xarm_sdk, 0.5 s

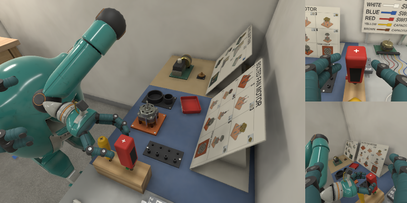R 385 -196 1212, 53 84 -9, 83 -54 -16, 126, tips 0 -75 146, 12 74 147, -12 74 147. L 480 -88 1011, 93 -1 -38, -1 -100 -1, 60, tips 0 39 146, 12 -38 146, -12 -37 146. Base. Camera 697 -286 1387, -33 68 -66, 92 39 -6
right.set_servo_cartesian([385.5, -196.1, 1211.6, -119.9, -79.4, -2.5])
right.set_gripper_position(850)
right.move_thumb(0.0, -74.9, 145.6)
right.move_index(11.5, 73.6, 146.7)
right.move_middle(-11.5, 73.6, 146.7)
left.set_servo_cartesian([479.9, -87.7, 1011.1, -178.8, -67.7, -1.9])
left.set_gripper_position(402)
left.move_thumb(0.0, 39.1, 145.6)
left.move_index(11.5, -37.9, 146.2)
left.move_middle(-11.5, -37.4, 146.5)
base.move(0.0, 0.0, 0.0)

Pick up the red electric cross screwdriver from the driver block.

right.set_servo_cartesian([385.3, -196.1, 1211.7, -119.9, -79.4, -2.4])
left.set_servo_cartesian([495.8, -87.4, 1004.6, -179.0, -67.7, -1.7])
left.set_gripper_position(393)
left.move_thumb(0.0, 36.7, 145.6)
left.move_index(11.5, -35.6, 146.2)
left.move_middle(-11.5, -35.1, 146.5)
base.move(-0.1, -0.1, 0.0)
